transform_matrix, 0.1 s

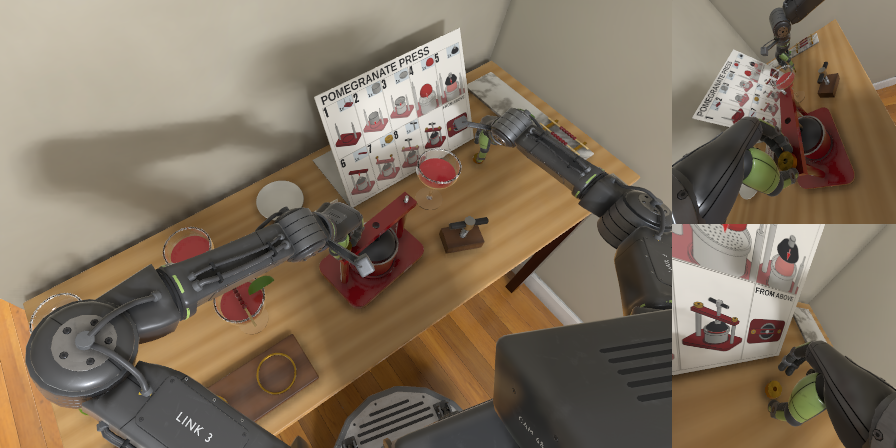R 658 -390 52, 1 1 -100, 85 -52 0, 46, tips 15 16 124, 23 77 125, 6 78 126, -10 40 66, -21 39 59. L 442 68 190, 0 0 -100, -63 78 0, 22, tips 17 -27 124, 24 -63 125, 6 -64 125, -10 -41 57, -22 -41 51. Base. Camera 96 190 915, 48 -15 -87, -33 -94 -2
right matrix: 0.522 0.853 0.009 0.658 0.853 -0.522 0.006 -0.390 0.010 0.004 -1.000 0.052; gripper: 0.046; thumb: 0.015 0.016 0.124; index: 0.023 0.077 0.125; middle: 0.006 0.078 0.126; ring: -0.010 0.040 0.066; little: -0.021 0.039 0.059
left matrix: -0.777 -0.630 -0.001 0.442 -0.630 0.777 0.003 0.068 -0.001 0.003 -1.000 0.190; gripper: 0.022; thumb: 0.017 -0.027 0.124; index: 0.024 -0.063 0.125; middle: 0.006 -0.064 0.125; ring: -0.010 -0.041 0.057; little: -0.022 -0.041 0.051
base: 0.000 0.000 0.000

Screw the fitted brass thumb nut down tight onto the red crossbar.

right matrix: 0.522 0.853 0.008 0.658 0.853 -0.522 0.006 -0.390 0.009 0.004 -1.000 0.052; middle: 0.007 0.078 0.126; little: -0.021 0.039 0.058
left matrix: -0.911 -0.412 0.008 0.447 -0.412 0.911 -0.008 0.067 -0.004 -0.011 -1.000 0.193; gripper: 0.007; thumb: 0.015 -0.054 0.115; index: 0.022 -0.055 0.122; middle: 0.006 -0.056 0.121; ring: -0.010 -0.042 0.056; little: -0.021 -0.041 0.051
